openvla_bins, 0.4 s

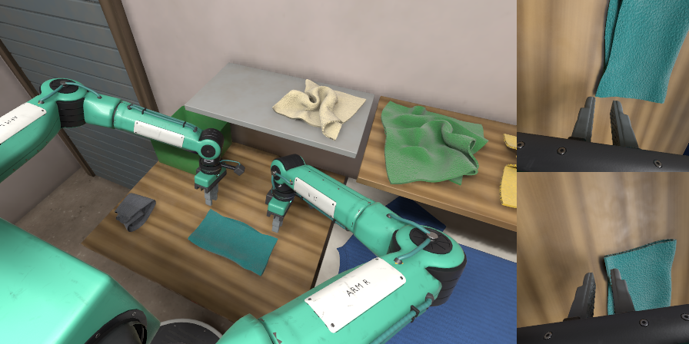R 59 163 844, -9 82 57, -41 49 -77, 20. L -153 88 903, -8 81 58, -42 50 -76, 20. Base. Camera 808, -1 -66 -75

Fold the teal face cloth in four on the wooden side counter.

129 127 127 133 131 125 47 128 127 128 133 129 127 47 128 128 128
